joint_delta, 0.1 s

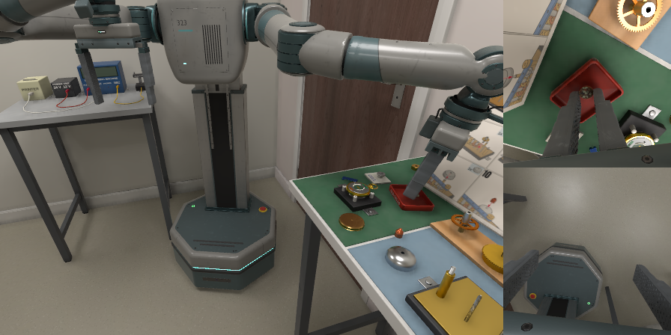R joints 94 30 -76 115 -80 103 -93, 512 -102 192, 0 0 -100, 0 -100 0, 128. L joints 85 7 91 60 -87 -99 -9, 625 576 29, -11 -18 -98, 85 -53 0, 18. Torso joints 688. Camera 1161 285 375, -87 -10 -49, -10 99 -2

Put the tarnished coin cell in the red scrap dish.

R500500500500500500500500 L492500503499506505500496
